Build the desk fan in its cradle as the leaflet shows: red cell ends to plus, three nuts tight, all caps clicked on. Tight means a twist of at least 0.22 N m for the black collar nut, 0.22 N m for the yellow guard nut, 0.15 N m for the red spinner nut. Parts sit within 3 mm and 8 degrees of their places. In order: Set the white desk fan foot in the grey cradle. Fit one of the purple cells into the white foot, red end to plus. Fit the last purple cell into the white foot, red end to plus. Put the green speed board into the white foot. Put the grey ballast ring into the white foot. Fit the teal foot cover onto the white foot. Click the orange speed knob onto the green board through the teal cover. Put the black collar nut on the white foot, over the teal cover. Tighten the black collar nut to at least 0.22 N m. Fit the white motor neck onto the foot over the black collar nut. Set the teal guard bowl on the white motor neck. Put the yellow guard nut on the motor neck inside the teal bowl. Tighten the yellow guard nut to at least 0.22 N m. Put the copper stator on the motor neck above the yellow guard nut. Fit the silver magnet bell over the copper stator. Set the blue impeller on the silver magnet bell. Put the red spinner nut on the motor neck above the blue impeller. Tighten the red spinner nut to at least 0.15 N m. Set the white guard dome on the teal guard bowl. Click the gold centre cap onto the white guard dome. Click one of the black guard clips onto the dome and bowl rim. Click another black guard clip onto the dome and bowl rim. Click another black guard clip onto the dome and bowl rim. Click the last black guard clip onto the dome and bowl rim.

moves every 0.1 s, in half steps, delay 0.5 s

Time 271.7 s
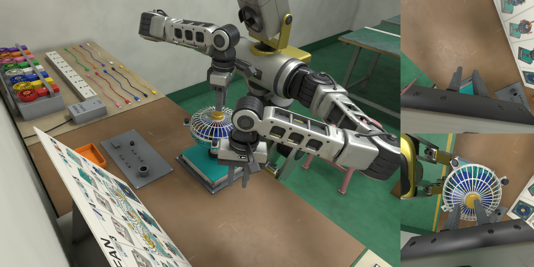C538 R517619440500600499467499406032e462572486 L526636375500600500401500512024e595597362

R395576528500530500500
R396578527500530503500
R396578527500530503500
R396578527500530500500
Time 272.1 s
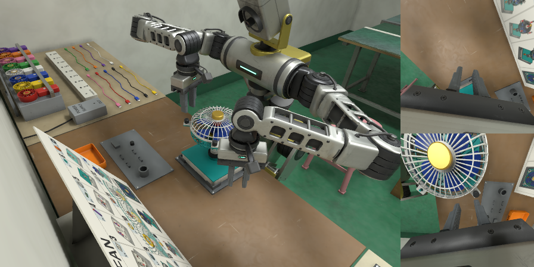C538 R489627448501600500441500419032e450580505 L526636375500600500401500512024e595597362

R396580527500530500500
R402578525501528502500
R409572523500526503500
R429560518498520501500
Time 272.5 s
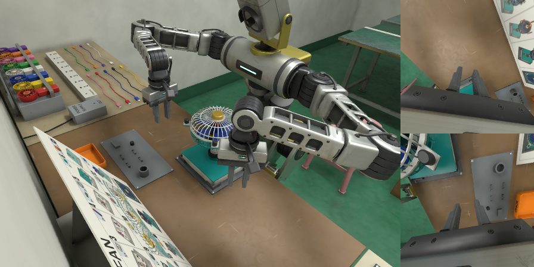C538 R466643453500600500424500435032e445589521 L526636375500600500401500512024e595597362

R455546512498514501500
R479526505
R493510500
R499502498500500500500
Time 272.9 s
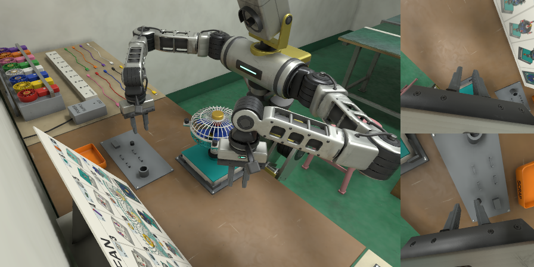C538 R447658458501600500413501450032e445598530 L526636375500600500401500512024e595597362

hold
R502500499500500500493
R502504499
R502514499
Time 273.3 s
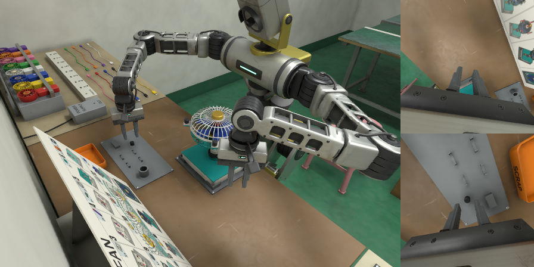C538 R436668461500600500408500460032e445603532 L526636375500600500401500512024e595597362

R500522500
R500526500
R500528500e499502496
R500528500e500506493
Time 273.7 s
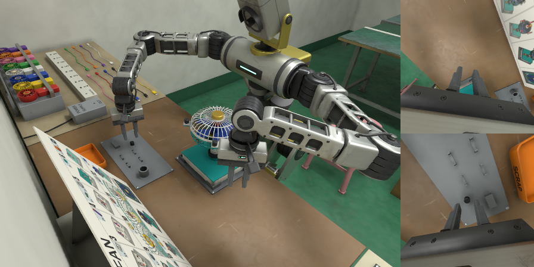C538 R436669461500600500408500460024e445603532 L526636375500600500401500512024e595597362

R500520500e500508497
Re499500496
hold
R499498498500500500475
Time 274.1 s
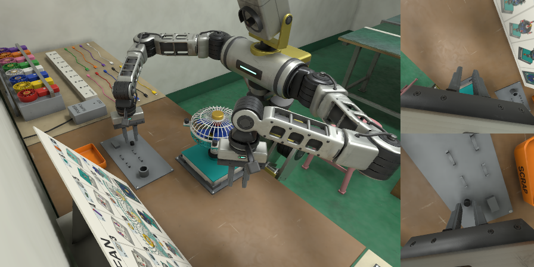C538 R436673461500600500408500460025e445604531 L526636375500600500401500512024e595597362

hold
R500500500
hold
hold
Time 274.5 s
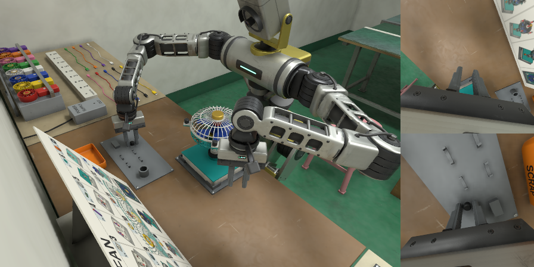C538 R436677461500600500408500460025e445605531 L526636375500600500401500512024e595597362

hold
R508482501500502500500
R521462502500504500500
R550444501500510500500
R577438502500514500500
R596432504500518500500
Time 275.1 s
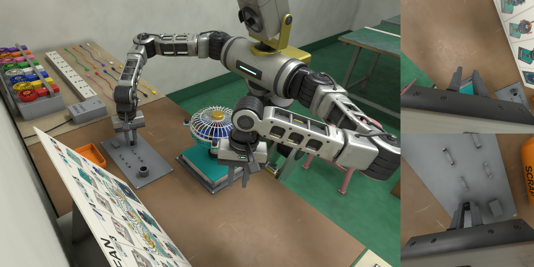C538 R436677461500600500408500460015e445605530 L526636375500600500401500512024e595597362

R604430505502520499500
R607428505502520499500
R608428504502520499500
R608428504502520499500
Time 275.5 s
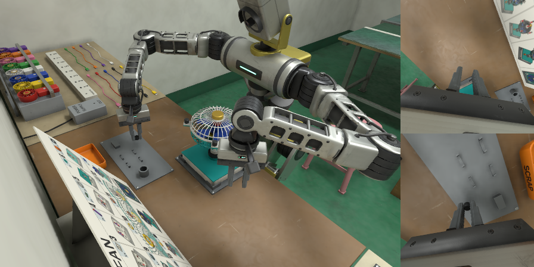C538 R444668461500600500406500465015e445602532 L526636375500600500401500512024e595597362

R608428504502520499500
R608428504500520497500e507446448
R606430504500520497500
R593440503500518500500
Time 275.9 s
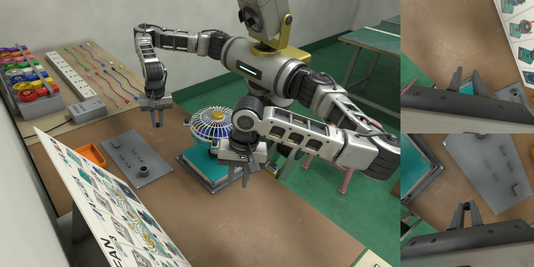C538 R465653462499600499402499478015e445596532 L526636375500600500401500512024e595597362

R580452502500514500500
R567460501500512497500
R561468503500510497500
R563480502502512499500
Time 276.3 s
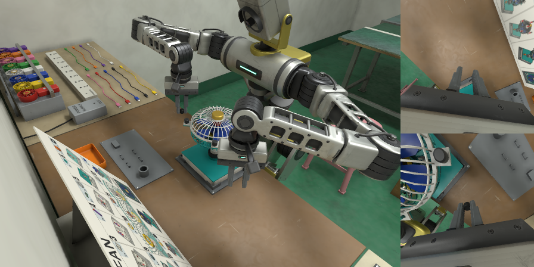C538 R488638463500600500400500493015e446587524 L526636375500600500401500512024e595597362

R564494501500512500500
R550510501500510500500
R533520501
R516516501500502497500
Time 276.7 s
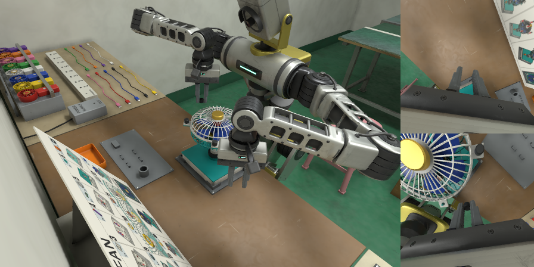C538 R504628464500600500400500503015e449576513 L526636375500600500401500512024e595597362

hold
hold
hold
hold
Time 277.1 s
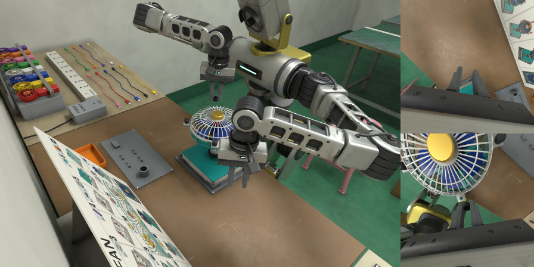C538 R515627465499600500401499510015e454570503 L526636375500600500401500512024e595597362

R502502496
R504504492
R503506490
R503506490
R503506490498500501500
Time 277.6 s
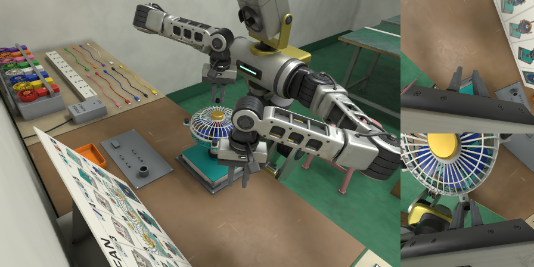C538 R517629465500600500401500511015e455571501 L526636375500600500401500512024e595597362

R504504492
R504506495
R500508497
R500510500
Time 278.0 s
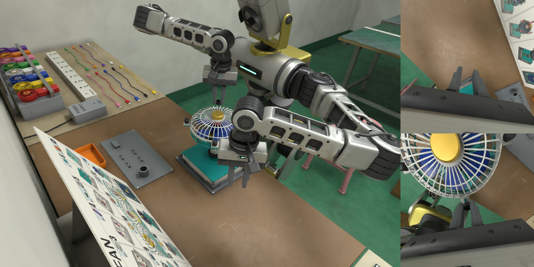C538 R517630463500600500401500511015e455571500 L526636375500600500401500512024e595597362

R500510500
R500508500
R500506500
R500506500
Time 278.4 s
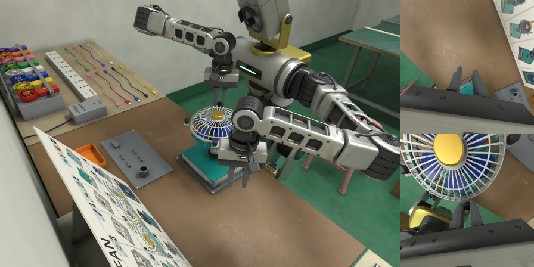C538 R518631462500600499401500511015e456571498 L526636375500600500401500512024e595597362

R500506500
R500506500
R500506500
R500500500
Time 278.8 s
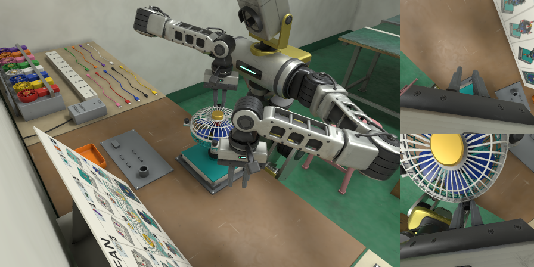C538 R518633462500600500401500511015e456572497 L526636375500600500401500512024e595597362

hold
hold
hold
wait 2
R500500500500500500514
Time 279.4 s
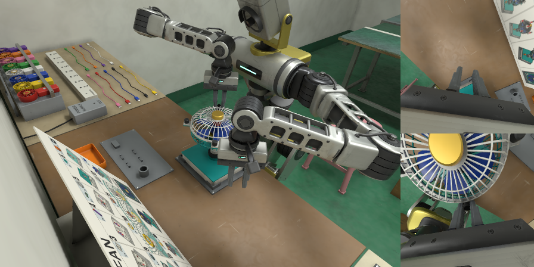C538 R518634462500600499401500511015e455572497 L526636375500600500401500512024e595597362

R500500500500500500509
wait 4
R500494500
R500476500
R500456500
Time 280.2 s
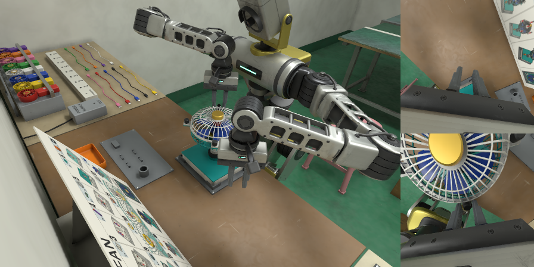C538 R518634462500600499401500511024e455572497 L526636375500600500401500512024e595597362

R500446500
R496448501
R482460503
R469476508
R450490513
R435498519
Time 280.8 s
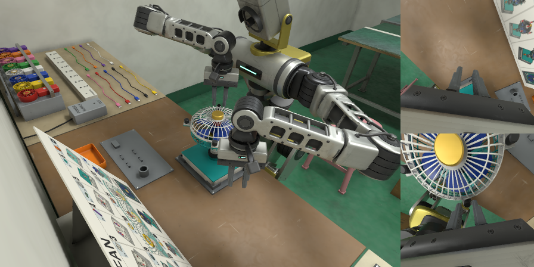C538 R518629462500600499401500511024e456570498 L526636375500600500401500512024e595597362

R428502526
R427504535
R420504542
R416504544
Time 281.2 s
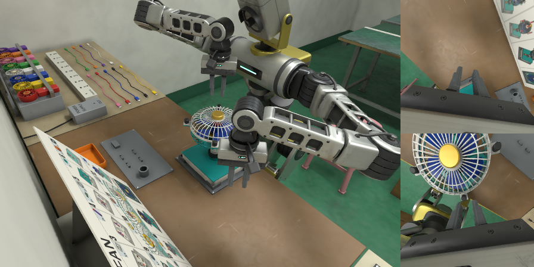C538 R515620463500600499401500511024e455568504 L526636375500600500401500512024e595597362

R430504540503500500500
R451504527
R476502512
R492500503
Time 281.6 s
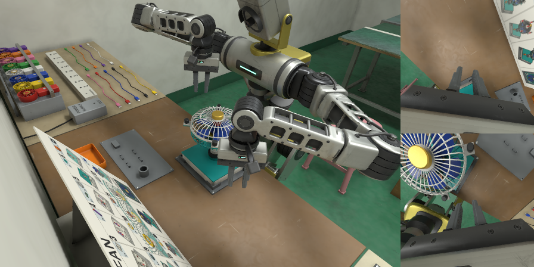C538 R500620468500600499401500511024e449575519 L526636375500600500401500512024e595597362

hold
hold
hold
hold
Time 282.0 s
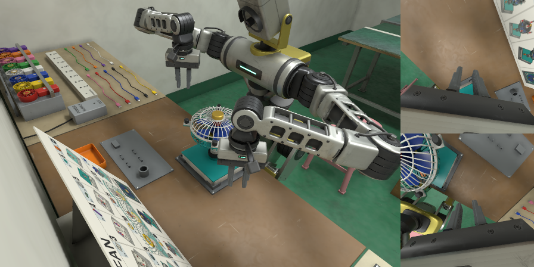C538 R485621476500600500401500511024e448582535 L526636375500600500401500512024e595597362

hold
hold
hold
hold
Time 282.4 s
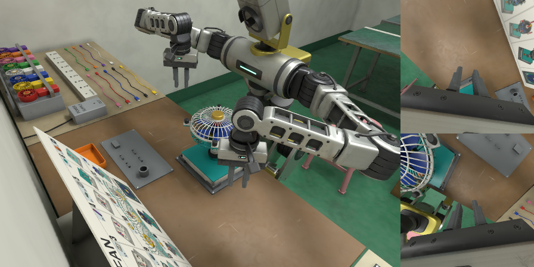C538 R484621476500600500401500511024e448583536 L526636375500600500401500512024e595597362

hold
hold
hold
hold
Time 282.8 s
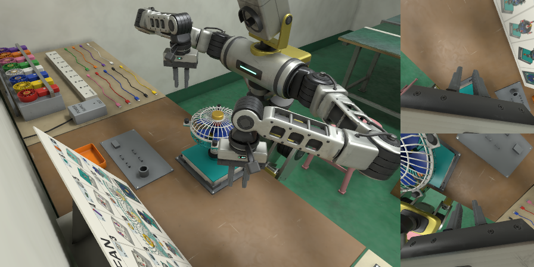C538 R484621476500600500401500511024e448583536 L526636375500600500401500512024e595597362

done
